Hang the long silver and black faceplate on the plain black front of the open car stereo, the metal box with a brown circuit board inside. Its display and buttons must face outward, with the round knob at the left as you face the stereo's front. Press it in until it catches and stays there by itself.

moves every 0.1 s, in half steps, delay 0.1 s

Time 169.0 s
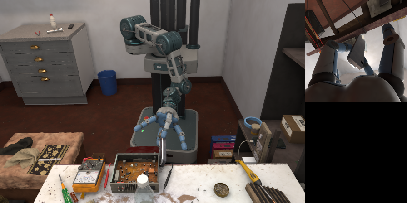C532 R501656425475515404528406478034t500473656i598500655m500526655r393500652e514591516

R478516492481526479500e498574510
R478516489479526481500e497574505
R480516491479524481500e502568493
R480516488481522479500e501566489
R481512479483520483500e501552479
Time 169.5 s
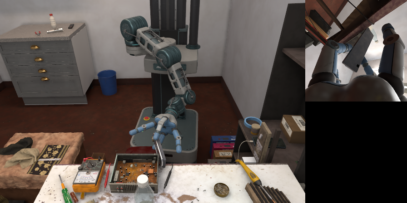C532 R495659423458503409506400494034t500473656i598500655m500526655r393500652e514609517

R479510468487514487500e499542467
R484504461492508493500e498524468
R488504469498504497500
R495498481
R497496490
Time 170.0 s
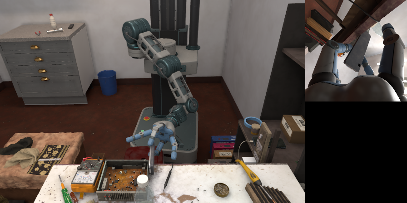C532 R491660416452500413500400500034t500473656i598500655m500526655r393500652e513615511

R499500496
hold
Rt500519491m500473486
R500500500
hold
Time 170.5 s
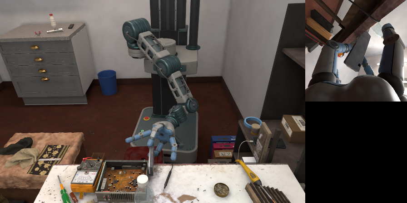C532 R491660416452500412500400500034t500473656i598500655m500526656r393500652e513615510

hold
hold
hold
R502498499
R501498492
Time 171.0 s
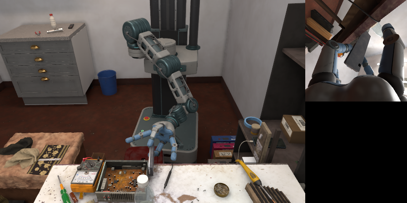C532 R491660416452500412500400500034t500473656i598500655m500526656r393500652e513615510

R500498484
R499498480503502500500
R500498477
R500498474503500500500
R500500474
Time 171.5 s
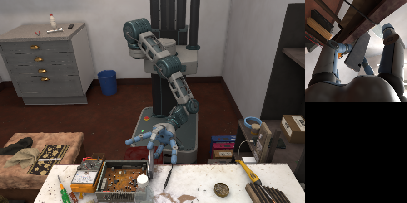C532 R491660410451501413500400498034t500473656i598500655m500526656r393500652e514614506

R498498478
R501500482502500499500
R500502490
R500504497
hold
